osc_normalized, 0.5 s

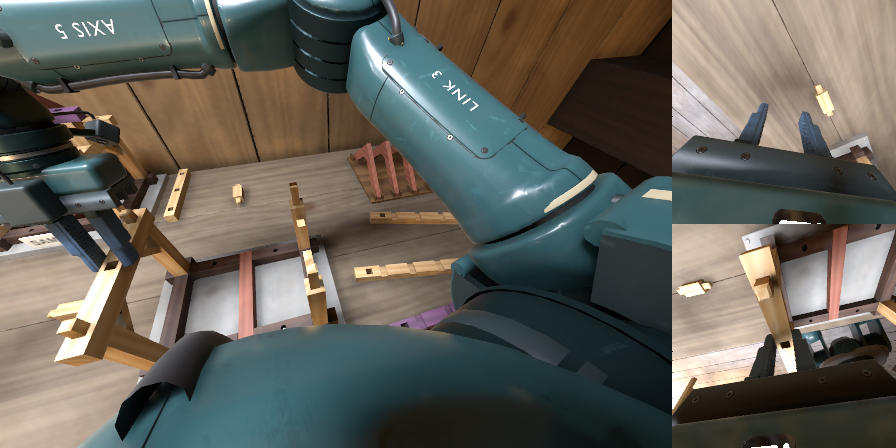R 376 127 190, -24 8 -97, -27 -96 -1, 23. L 432 380 121, 0 0 -100, 50 -87 0, 44. Base. Head -30 48. Camera 97 -39 429, 58 -33 -74, -50 -87 0

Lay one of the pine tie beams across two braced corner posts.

[-0.001, 0.002, 0.014, 0.008, -0.001, 0.000, 0.30, 0.000, 0.000, 0.000, 0.000, 0.000, 0.000, 0.20, 0.000, 0.000, 0.000, 0.000, 0.000]
